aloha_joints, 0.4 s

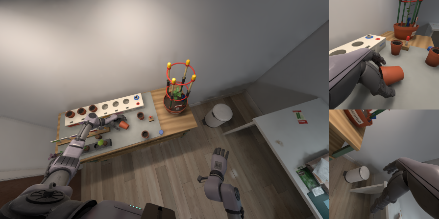R joints -43 22 133 150 47 -160, 281 -314 171, 24 -51 -83, 97 11 21, 96, tips 15 -12 123, 26 105 124, 5 106 125, -16 106 122, -40 102 103. L joints 0 37 63 95 -60 -46, 376 411 48, -12 -56 -82, -97 25 -2, 76, tips 15 -1 125, 25 -92 126, 5 -93 126, -11 -40 66, -27 -38 59. Torso joints 674. Base. Camera 217 14 924, 39 9 -92, 23 -97 0
[-0.004, 0.640, 1.097, 1.664, -1.039, -0.798, 0.79, 0.015, -0.001, 0.125, 0.025, -0.092, 0.126, 0.005, -0.093, 0.126, -0.011, -0.040, 0.066, -0.027, -0.038, 0.059, -0.747, 0.381, 2.321, 2.618, 0.822, -2.793, 1.00, 0.015, -0.012, 0.123, 0.026, 0.105, 0.124, 0.005, 0.106, 0.125, -0.016, 0.106, 0.122, -0.040, 0.102, 0.103, 0.674, 0.000, 0.000, 0.000]

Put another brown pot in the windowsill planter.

[0.070, 0.628, 0.962, 1.707, -1.117, -0.855, 0.80, 0.015, -0.001, 0.125, 0.025, -0.092, 0.126, 0.005, -0.093, 0.126, -0.011, -0.040, 0.066, -0.027, -0.038, 0.059, -0.747, 0.381, 2.321, 2.619, 0.822, -2.794, 1.00, 0.015, -0.012, 0.123, 0.026, 0.105, 0.124, 0.005, 0.106, 0.125, -0.016, 0.106, 0.122, -0.040, 0.102, 0.103, 0.674, 0.000, 0.000, 0.000]
